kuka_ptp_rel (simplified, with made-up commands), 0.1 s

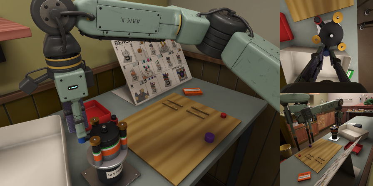R joints 5 107 -79 96 -72 99 -4, 581 359 961, 0 0 -100, -99 -13 0, 18. Torso joints 610. Base. Camera 200 349 1237, 83 -31 -47, -36 -93 -2

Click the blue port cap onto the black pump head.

GRIP(10.4)
